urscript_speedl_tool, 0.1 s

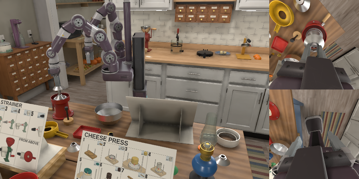R -383 481 1721, 0 100 0, 9 0 100, 94. L -554 552 1372, 2 100 0, -18 1 98, 27. Base. Camera 1588, -1 40 91, 100 1 0

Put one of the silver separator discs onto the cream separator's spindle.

speedl(in_tool([0.000, 0.000, 0.000, 0.00, 0.00, 0.00]), a=5) # right
rq_move(0) # right
speedl(in_tool([0.000, 0.010, 0.035, 0.00, 0.00, 0.00]), a=5) # left
rq_move(255) # left
set_base([0.000, 0.000, 0.00])
